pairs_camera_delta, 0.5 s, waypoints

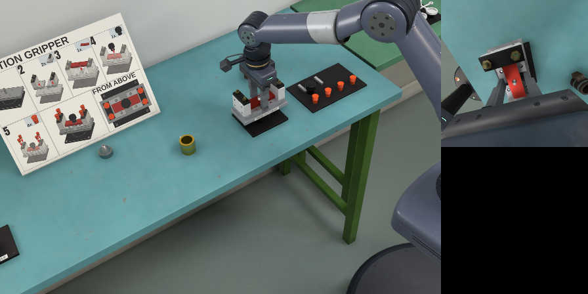R 106 -134 1418, 9 68 73, -51 -60 62, 42. Base. Camera 1030, -9 -68 -73

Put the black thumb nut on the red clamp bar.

position x=+0 y=-45 z=-41 rotation rx=+0.1 ry=-0.1 rz=+0.1 grip=+1 | base forward=+0 left=-1 turn_left=+0.0
